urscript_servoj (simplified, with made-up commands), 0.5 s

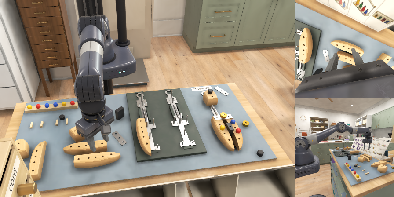R joints 11 72 15 0 93 -41, 724 -123 122, 0 1 -100, 51 -86 -1, 44. Torso joints 541. Base. Camera 1285 -153 766, -72 25 -64, 32 95 1
servoj([0.1856, 1.2537, 0.2613, 0.0068, 1.6260, -0.7181])
rq_move(152)
set_torso([0.541])
set_base([0.000, 0.000, 0.0000])

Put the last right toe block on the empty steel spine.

servoj([0.2332, 1.2639, 0.3514, -0.0018, 1.5268, -1.5911])
set_base([0.000, 0.000, -0.0001])
